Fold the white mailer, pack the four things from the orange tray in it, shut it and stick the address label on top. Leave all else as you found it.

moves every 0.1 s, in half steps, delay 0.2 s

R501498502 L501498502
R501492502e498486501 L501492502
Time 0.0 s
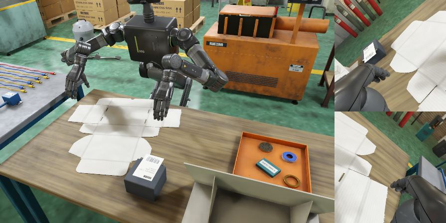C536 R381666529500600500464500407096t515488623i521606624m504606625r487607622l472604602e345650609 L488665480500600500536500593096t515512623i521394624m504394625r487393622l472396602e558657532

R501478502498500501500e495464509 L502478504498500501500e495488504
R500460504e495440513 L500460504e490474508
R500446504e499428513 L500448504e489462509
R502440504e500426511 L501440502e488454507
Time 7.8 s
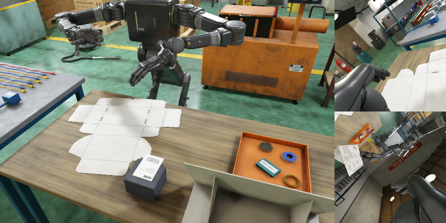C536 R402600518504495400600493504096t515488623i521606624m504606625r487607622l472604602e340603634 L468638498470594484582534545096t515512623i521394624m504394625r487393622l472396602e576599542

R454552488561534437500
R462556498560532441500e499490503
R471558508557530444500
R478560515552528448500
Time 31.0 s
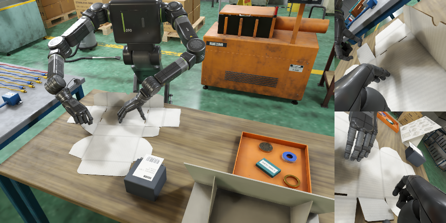C536 R398679480508599494583490446032t515515607i516579609m506544574r490540566l478539559e352619566 L449691500497600498600503503096t515512623i521394624m504394625r487393622l472396602e532622546

R569498494e521492483
R569510495t502499501
R567520494t501497502 Lm501508502
R562526494t500497502
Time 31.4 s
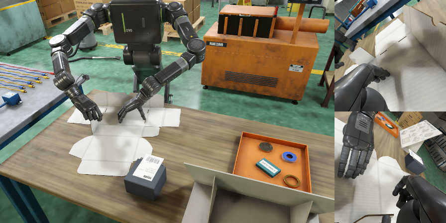C536 R412677479508600494583490446027t519519606i516579609m506544574r490540566l478539559e357617562 L450691500497600498600503503096t515511623i521394624m504393626r487393622l472396602e532622546

R558534494t499497502 Lt503489503
R550542495t498498501
R537546496t498498501
R522536495t498499500 Lt502490503
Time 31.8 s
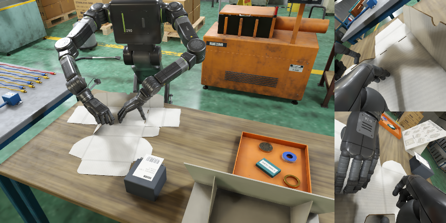C536 R424684478509599494583490446031t518515608i516579609m506544574r490540566l478539559e366621559 L450691500497600498600503503096t515511623i521394624m504394625r487393622l472396602e532622546

Rt498499500
hold
Rt498500500
hold
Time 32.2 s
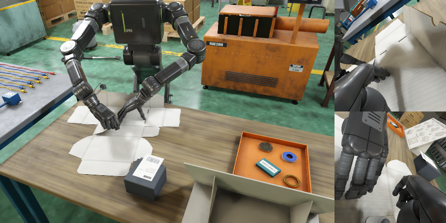C536 R427688477509599494583490446033t516514609i516579609m506544574r490540566l478539559e370624559 L450691500497600498600503503096t515512623i521394624m504394625r487393622l472396602e532622546

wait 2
R498502496 Lt503491502
hold
R499502498
Rt501500500
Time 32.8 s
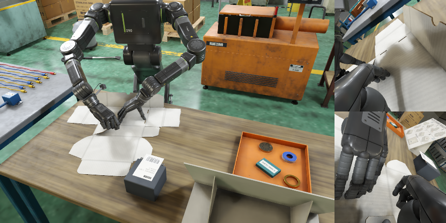C536 R427688477509599494583490445033t515514608i516579609m506544574r490540566l478539559e370624558 L449691500497600498600503503096t515512623i521394624m504394625r487393622l472396602e532622546

hold
Rt501501499 Lt502490503
hold
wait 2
R473468502t499494509i499505508 Lm501507502
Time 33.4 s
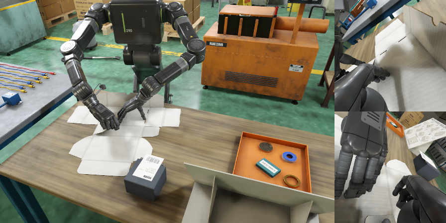C536 R427688477509599494583490445032t516515608i516579609m506544574r490540566l478539559e370624558 L449691500497600498600503503096t515512623i521394624m504394625r487393622l472396602e532622546

R448440506t499488515i499511516e444462510
R438438506t500484515i500512514
R448456506t499486508i501509507
R467454503t501494502i500507501 Lm501507503
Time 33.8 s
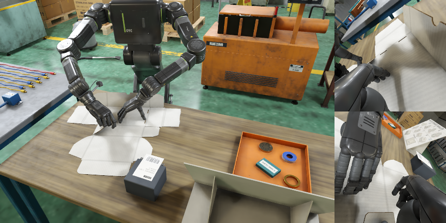C536 R418679478508599494583489446050t515503622i514592624m506544574r490540566l478539559e361618560 L449691500497600498600503503096t515512623i521394624m504394625r487393622l472396602e532622546

R481446506t500497500i500504500
R486454540496494491500
R480472579492488480500i500501500e412508566
R476480600490484476500e405518586
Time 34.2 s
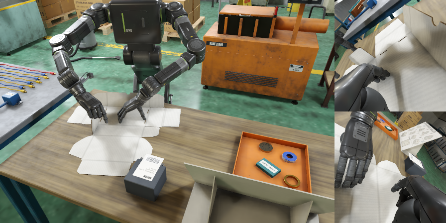C536 R414670480509599493583489446060t515496625i515598625m506544574r490540566l478539559e352615564 L450691500497600498600503503096t515512623i521394624m504394625r487393622l472396602e532622546

R478480604489482474500e418522590 Lm501507502
R479480603489482474500e429524591
R481482601490484476500e439520594 Lm501506502
R481482601490484476500e448518595
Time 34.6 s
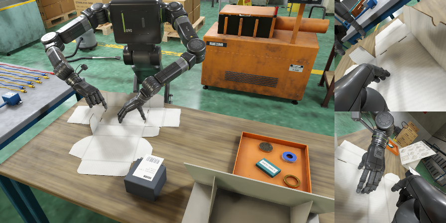C536 R409665503529595487585468459061t515495624i515599625m506544574r490540566l478539559e334618582 L449691500497600498600503503096t515512623i521394624m504394625r487393622l472396602e532622546

R481484601489482474500e456516593
R481484601489482474500e462510593
R482488600492484475500e468502591
R491502599495488483500
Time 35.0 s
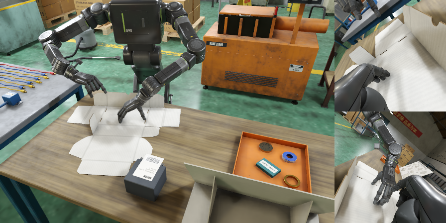C536 R406661522545588484583453470061t515495624i515599625m506544574r490540566l478539559e324621602 L449691500497600498600503503096t515512623i521394624m504394625r487393622l472396602e532622546

R500522591498494490500
R504544559
R503560523501498497500
R500566496 Lt504491502
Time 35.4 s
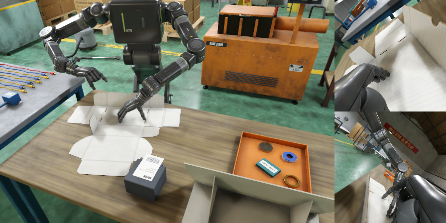C536 R404663542555582484579443478061t515495624i515599625m506544574r490540566l478539559e320620616 L449691500497600498600503503096t515512623i521394624m504394625r487393622l472396602e532622546

R499562481 Lm502506502
R499544466e517526472
R498522453
R495508439 Lm502505502
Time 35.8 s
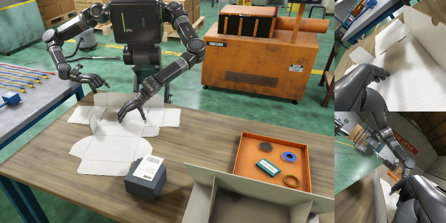C536 R404675541556582485579442478061t515495624i515599625m506544574r490540566l478539559e323628614 L449691500497600498600503503096t515512623i521394624m504394625r487393622l472396602e532622546

R497502430 Lt503491502
R508500425 Lt503493502
R523500430 Lt503494501
R540500438t498500500 Lt503495501
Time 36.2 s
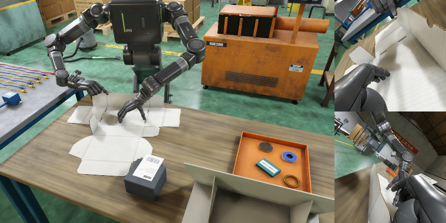C536 R404677529556582485579442478061t516495625i515599625m506544574r490540566l478539559e328632604 L449691500497600498600503503096t515512623i521394624m504394625r487393622l472396602e532622546

R552500448e533510448 Lt503495501
R564500461 Lt503496501
R571500478t498502500
R570500497
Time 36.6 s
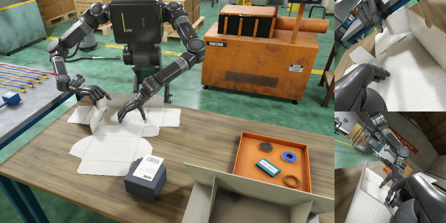C536 R413677517556582485579442478063t516493624i515599625m506544574r490540566l478539559e336635593 L450691500497600498600503503096t515512623i521394624m504393625r487393622l472396602e532622546

R567498511t498503500
R559500523
R550500533e496498502
R537500539t501502501
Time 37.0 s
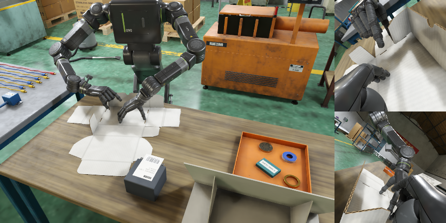C536 R427677517555582485579443478061t513495624i515599625m506544574r490540566l478539559e339637590 L450691500497600498600503503096t515512622i521394624m504394625r487393622l472396602e532622546

R526500537 Lt502496501
R514500524500500500500t502501501
Lm501505503
Rt503500500
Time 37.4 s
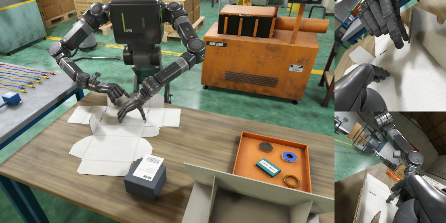C536 R434677525555582485579443478060t513496625i515599625m506544574r490540566l478539559e338636591 L450691500497600498600503503096t515512622i521394624m504394625r487393622l472396602e532622546

hold
Lm501505502
hold
Rt502499500
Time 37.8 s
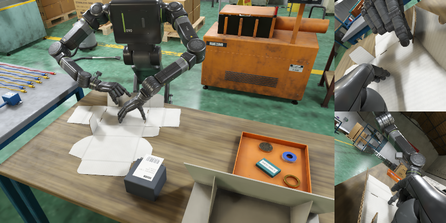C536 R434677526555582485579443478060t514496625i515599625m506544574r490540566l478539559e338636591 L450691500497600498600503503096t515512622i521394624m504394626r487393622l472396602e532622546

hold
Rt502499499
Rt502499499
hold
hold
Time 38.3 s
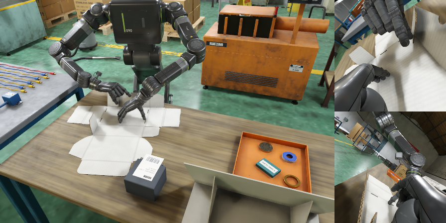C536 R434677526555582485579443478061t515496624i515599625m506544574r490540566l478539559e338636591 L450691500497600498600503503096t515512622i521394624m504394626r487393622l472396602e532622546

Rt501499500
Lm500504501
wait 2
Rt500499501
Lm501504502
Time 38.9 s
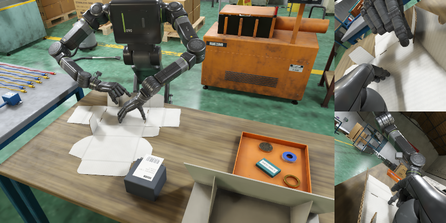C536 R434677526555582485579443478061t516495624i515599625m506544574r490540566l478539559e338636591 L449691500497600498600503503096t515513622i521394624m504394625r487393622l472396602e532622546

hold
hold
Rt500501500
Lm502504503
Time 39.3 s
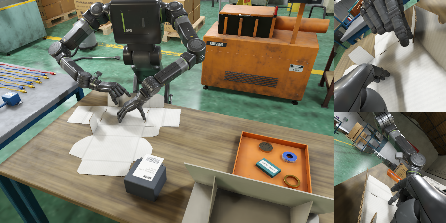C536 R434677526555582485579443478062t515495625i515599625m506544574r490540566l478539559e338636591 L450691500497600498600503503096t515512622i521394624m504394625r487393622l472396602e532622546

Rt500501499
hold
Lt503496500
Rt501500500
hold
Lt504495501
